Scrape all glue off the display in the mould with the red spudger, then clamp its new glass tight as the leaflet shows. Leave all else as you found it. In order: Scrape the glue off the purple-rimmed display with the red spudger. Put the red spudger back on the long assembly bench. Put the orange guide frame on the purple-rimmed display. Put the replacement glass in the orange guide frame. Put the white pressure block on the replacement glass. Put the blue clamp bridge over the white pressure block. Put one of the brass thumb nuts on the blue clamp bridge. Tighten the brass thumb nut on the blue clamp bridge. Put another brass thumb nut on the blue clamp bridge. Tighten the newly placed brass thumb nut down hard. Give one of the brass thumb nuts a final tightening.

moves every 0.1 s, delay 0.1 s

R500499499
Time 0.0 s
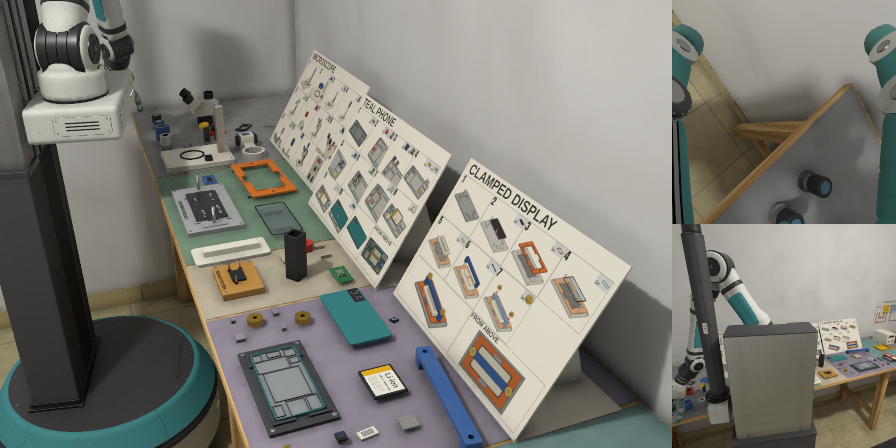C527 R328653757464573558587503549158t500410647i585472647m553573647r447573647l415472647e349512683

Ri502499499l498499499
Ri510497495l490497495
Ri519494489l481494489
Ri518494489l482494489
Ri516495489l484495489
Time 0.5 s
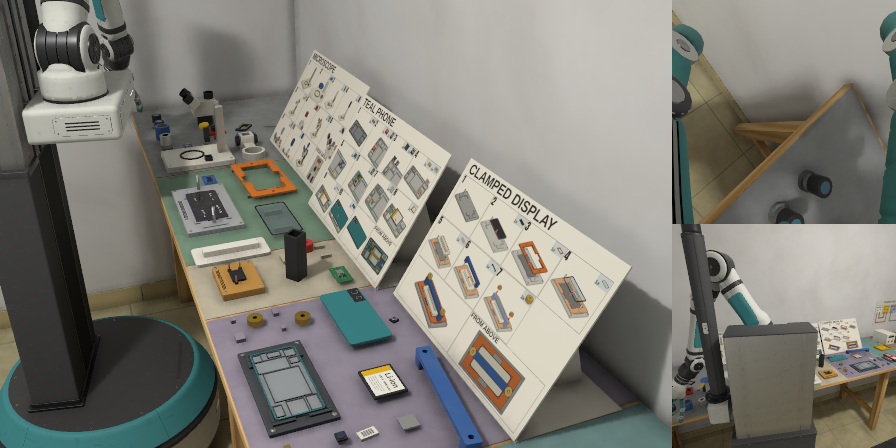C527 R328653757464573558587503549158t500410647i598468640m553573647r447573647l402468640e349512682

Ri512496491l488496491
hold
hold
hold
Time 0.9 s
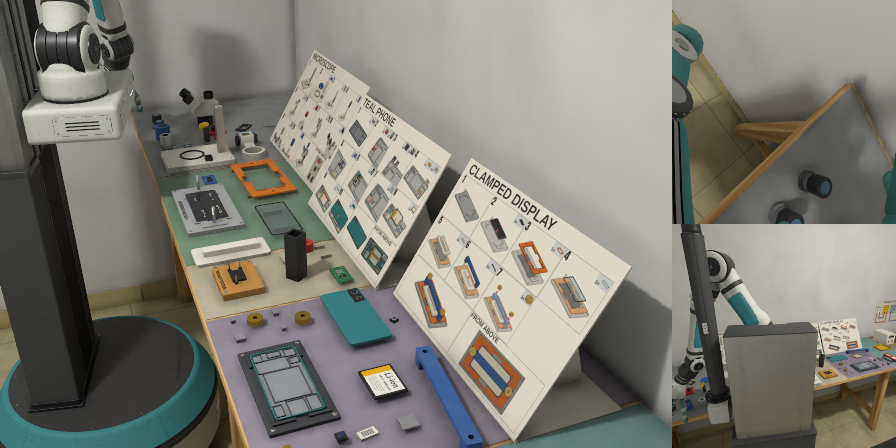C527 R328653757464573558587503549158t500410647i613463629m553573647r447573647l387463629e349512682

B499503500
B496510500
B493518500
B489527500
B486534500
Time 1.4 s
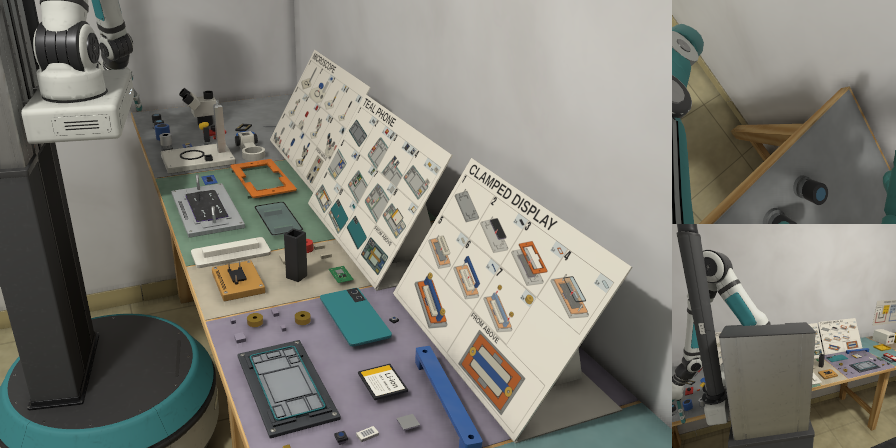C527 R326653761464573558587503549158t500410647i613463629m553573647r447573647l387463629e347512687

B485538500
B484540500
B484539500
B485537500
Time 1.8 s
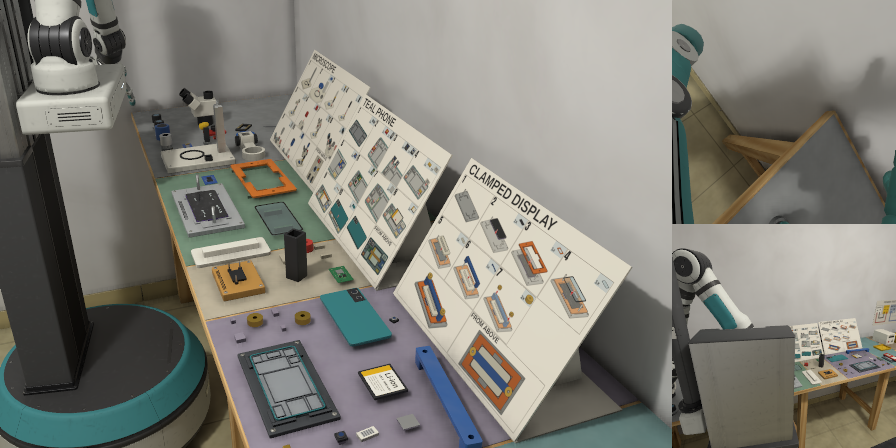C527 R316653776464573558587503549158t500410647i613463629m553573647r447573647l387463629e338512702

B487532500
B490526500
B493518500
B497508500
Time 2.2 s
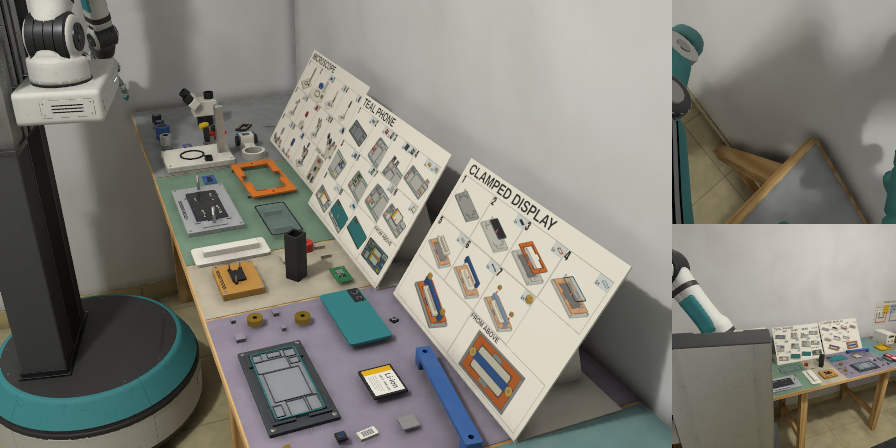C527 R308653790465573558587503549158t500410647i613463629m553573647r447573647l387463629e329512714

hold
hold
hold
hold
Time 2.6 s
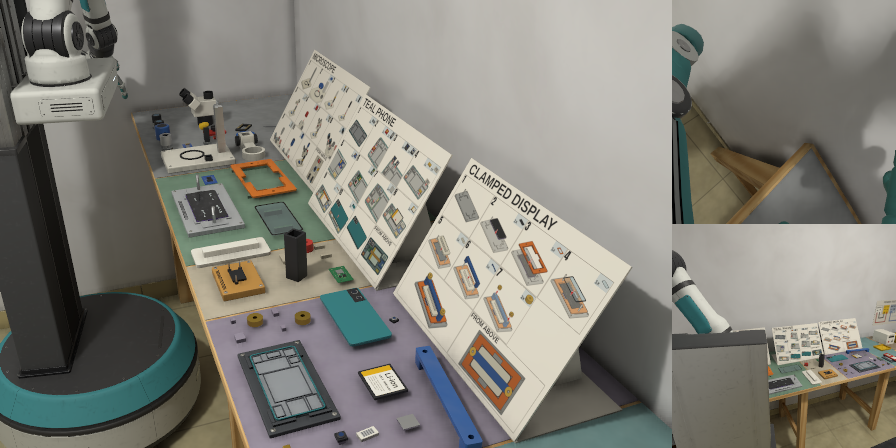C527 R307652791464573558587503549158t500410647i613463629m553573647r447573647l387463629e328512716

hold
hold
hold
R508496499501502495500t500503500m499498500r501498500
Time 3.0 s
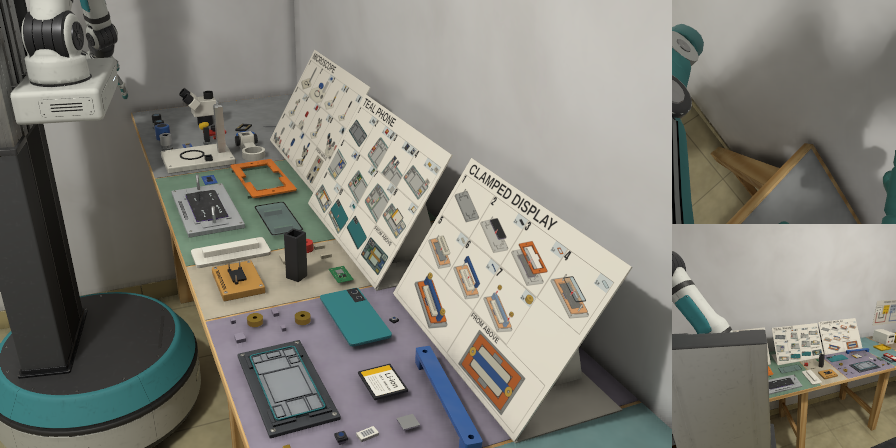C527 R307653791464573558587503549158t500410647i613463629m553573647r447573647l387463629e328512716

R518492499502504489500t500506500m497495500r503495500
R525488498501505485500t500509500m495493500r505493500
R531486497499506483500t500510500m494492500r506492500
R537485497497506484500t500509500m494492500r506492500
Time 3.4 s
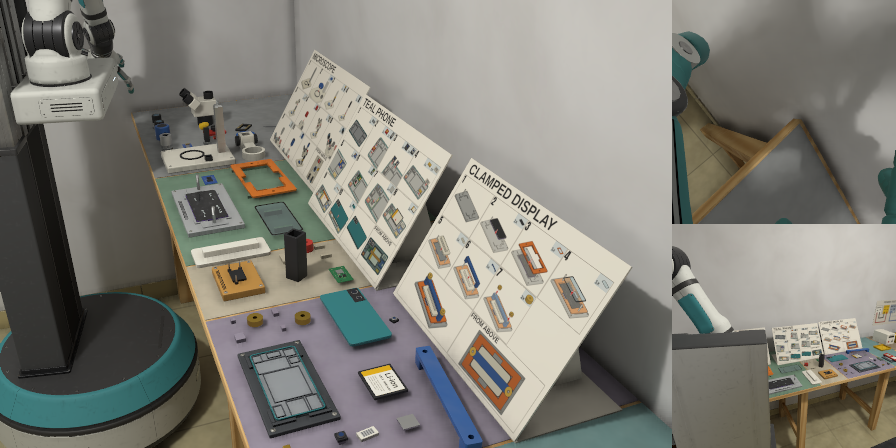C527 R314650791478576561589490545151t500416647i613463629m550568647r450568647l387463629e328509711

R542485497494506487500t500507500m494492500r506492500
R547486497494508490500t500505500m494491500r506491500
R552488497496510493500t500505500m494491500r506491500
R555492497498511496500t500506500m493491500r507491500
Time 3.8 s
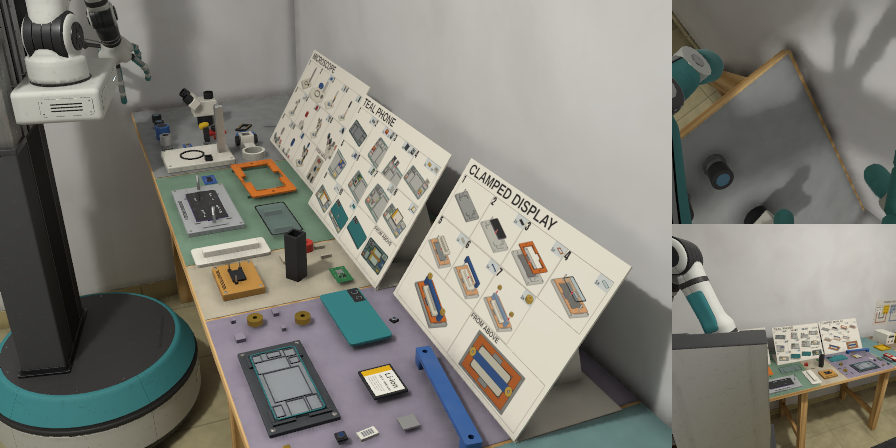C527 R333644790500582557589475537128t500427647i613463629m542558647r458558647l387463629e329506701

R559495497500513497500t500507500m493491500r507491500
R561497497502515498500t500508500m493491500r507491500
R561499496503516499500t500508500m493491500r507491500
R560499496503517500500t500508500m493491500r507491500
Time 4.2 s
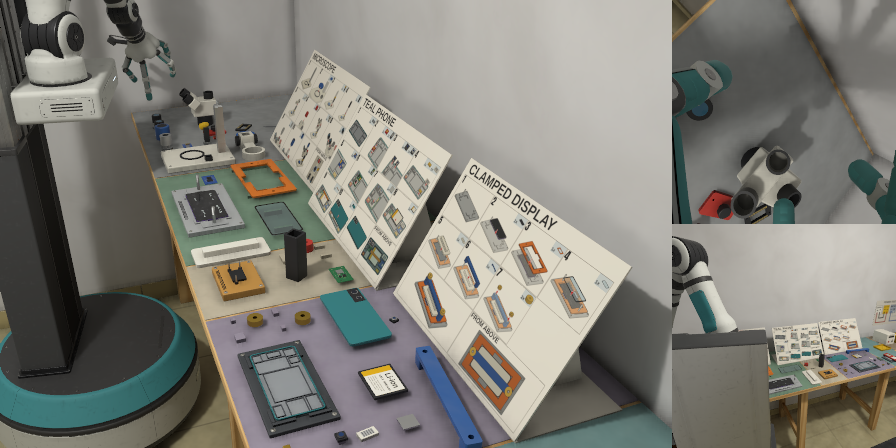C527 R357642790513582555594471520104t500435647i613463629m534547647r466547647l387463629e334506700

R557499496504518502500t500508500m493491499r507491499
R553499496504518503500t500508500m493490495r507490495
R550500496505519504500t500509500m493490491r507490491
R547500496506520506500t500510499m494491488r506491488
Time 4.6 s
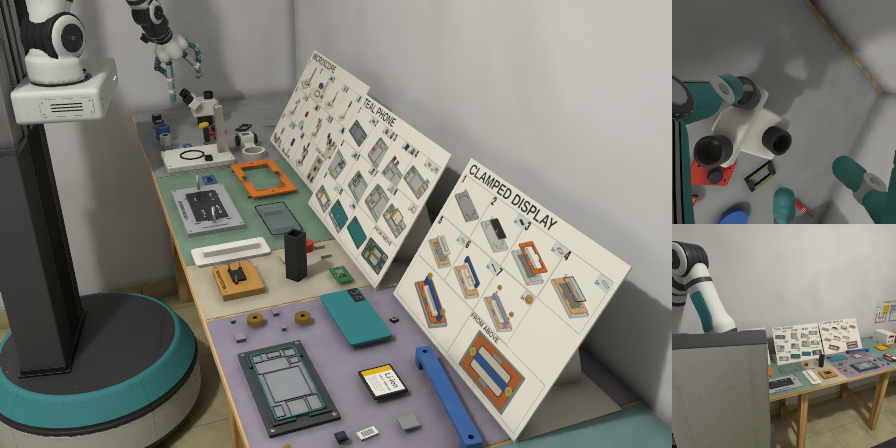C527 R382642789525580554596474494079t500445647i613463629m526536646r474536646l387463629e341508703

R544499496507521507500t500511497m494492490r506492490
R542498497507521507500t500511493m494492494r506492494
R540499497507521507500t500511490m494492498r506492498
R540500496508521508500t500510489m494491499r506492499
